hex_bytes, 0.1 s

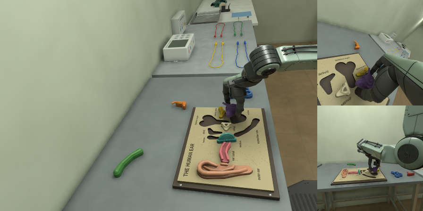R 211 512 797, -3 100 4, -24 -4 97, 35, tips 20 20 149, 20 93 150, 8 54 76, -14 51 68. Camera 583, -7 50 86, 99 14 0

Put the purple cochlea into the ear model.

7D67E983D7FC7FB81DD4D800800800800800800800800800800800800
